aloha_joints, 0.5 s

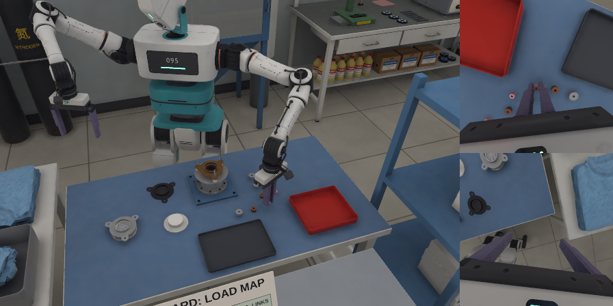R joints -26 130 23 115 -61 68 -144, 395 -321 226, 0 0 -100, 0 -100 0, 128. L joints 89 61 -110 83 92 -70 -106, 482 417 38, -1 0 -100, 79 -62 0, 15. Torso joints 388. Base. Camera 1463 395 1068, -77 -10 -63, -13 99 0
[1.549, 1.067, -1.916, 1.452, 1.611, -1.214, -1.857, 0.11, -0.462, 2.262, 0.401, 2.009, -1.057, 1.191, -2.505, 1.00, 0.388, 0.000, 0.000, 0.000]

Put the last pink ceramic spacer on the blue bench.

[1.489, 1.051, -1.919, 1.431, 1.590, -1.146, -1.818, 0.00, -0.464, 2.263, 0.402, 2.008, -1.056, 1.191, -2.505, 1.00, 0.388, 0.000, 0.000, 0.000]
